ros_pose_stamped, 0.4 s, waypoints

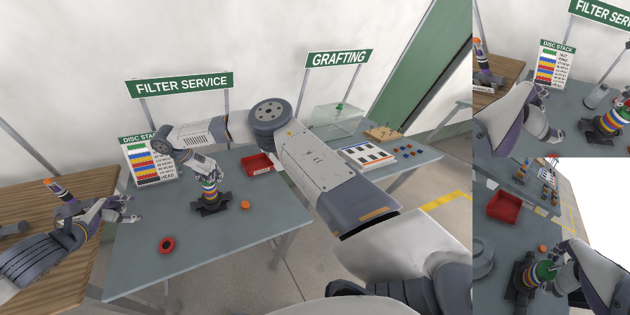R 558 -65 181, 0 0 -100, -35 -94 0, 50, tips 15 14 125, 24 79 125, 7 79 125, -10 40 66, -22 39 60. L 509 188 190, 25 -72 -64, -94 -33 0, 50, tips 15 -2 124, 15 -92 125, 6 -43 74, -10 -40 66, -22 -39 59. Base. Camera 129 -29 650, 71 -26 -65, -34 -94 0
right_pose: {position: {x: 0.5580, y: -0.0655, z: 0.1809}, orientation: {x: 0.984, y: -0.176, z: 0.000, w: 0.000}}
right_gripper: {position: 0.0495}
right_thumb: {thumb_x: 0.0149, thumb_y: 0.0144, thumb_z: 0.1245}
right_index: {index_x: 0.0235, index_y: 0.0786, index_z: 0.1251}
right_middle: {middle_x: 0.0066, middle_y: 0.0794, middle_z: 0.1251}
right_ring: {ring_x: -0.0099, ring_y: 0.0402, ring_z: 0.0660}
right_little: {little_x: -0.0215, little_y: 0.0392, little_z: 0.0599}
left_pose: {position: {x: 0.5086, y: 0.1884, z: 0.1903}, orientation: {x: 0.740, y: -0.523, z: 0.345, w: 0.244}}
left_gripper: {position: 0.0501}
left_thumb: {thumb_x: 0.0153, thumb_y: -0.0024, thumb_z: 0.1244}
left_index: {index_x: 0.0150, index_y: -0.0915, index_z: 0.1249}
left_middle: {middle_x: 0.0060, middle_y: -0.0434, middle_z: 0.0742}
left_ring: {ring_x: -0.0101, ring_y: -0.0400, ring_z: 0.0662}
left_little: {little_x: -0.0216, little_y: -0.0385, little_z: 0.0594}
base: {forward: 0.0000, left: 0.0000, turn_left: 0.000}

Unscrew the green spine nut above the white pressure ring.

right_pose: {position: {x: 0.5585, y: -0.0650, z: 0.1803}, orientation: {x: 0.986, y: -0.164, z: -0.001, w: 0.000}}
right_gripper: {position: 0.0341}
right_thumb: {thumb_x: 0.0149, thumb_y: 0.0224, thumb_z: 0.1240}
right_index: {index_x: 0.0236, index_y: 0.0726, index_z: 0.1251}
right_middle: {middle_x: 0.0066, middle_y: 0.0733, middle_z: 0.1251}
right_ring: {ring_x: -0.0101, ring_y: 0.0397, ring_z: 0.0660}
right_little: {little_x: -0.0214, little_y: 0.0392, little_z: 0.0599}
left_pose: {position: {x: 0.5086, y: 0.1884, z: 0.1902}, orientation: {x: 0.740, y: -0.523, z: 0.345, w: 0.244}}
left_thumb: {thumb_x: 0.0153, thumb_y: -0.0023, thumb_z: 0.1244}
left_index: {index_x: 0.0154, index_y: -0.0915, index_z: 0.1251}
left_middle: {middle_x: 0.0060, middle_y: -0.0434, middle_z: 0.0749}
left_ring: {ring_x: -0.0102, ring_y: -0.0401, ring_z: 0.0665}
left_little: {little_x: -0.0213, little_y: -0.0385, little_z: 0.0594}
base: {forward: 0.0000, left: -0.0001, turn_left: 0.000}
